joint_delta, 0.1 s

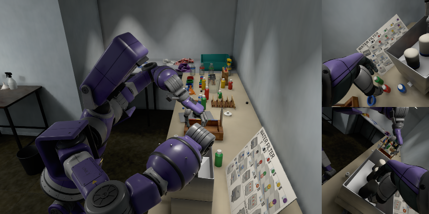R joints 121 51 -85 107 120 -69 -40, 440 -92 266, 1 0 -100, -7 100 0, 45, tips 15 16 124, 23 77 125, 6 77 126, -10 40 66. L joints 147 69 -107 133 76 -71 58, 438 200 274, 0 1 -100, -99 17 0, 45, tips 15 -16 124, 24 -77 125, 6 -77 126, -10 -40 66. Torso joints 441. Base. Camera 460 -735 818, -17 89 -43, 98 17 -4

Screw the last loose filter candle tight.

R471413532378579332229500t500500500i500500500m500500500r500500500 L502501501500502499499499t500500500i500500500m500500500r500500500 T499 B500500500
